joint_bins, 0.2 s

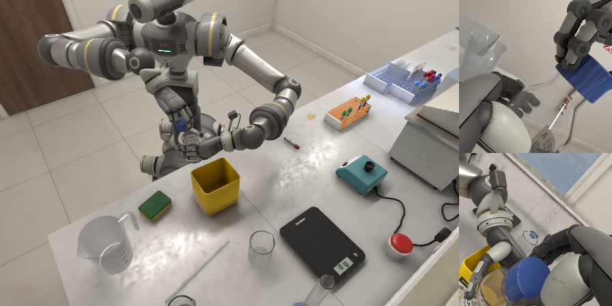R joints 115 14 -88 97 -100 51 -139, 543 173 285, 5 21 -98, 60 78 20, 39, tips 12 13 104, 20 64 105, 5 65 105, -8 35 48, -18 35 43. L joints 59 63 -48 96 143 -57 9, 540 180 209, -45 -85 -27, -89 46 4, 57, tips 14 -5 104, 18 -75 105, 4 -75 105, -10 -77 102, -23 -80 90. Torso joints 248. Camera 1164 399 857, -67 -9 -74, -16 99 2

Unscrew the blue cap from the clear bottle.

128 128 128 128 128 128 127 78 127 123 130 128 131 129 128 130 129 128 128 128 128 128 128 128 128 128 128 128 128 128 132 128 128 128 128 128 128 128 128 128 128 128 128 128 128 128 128
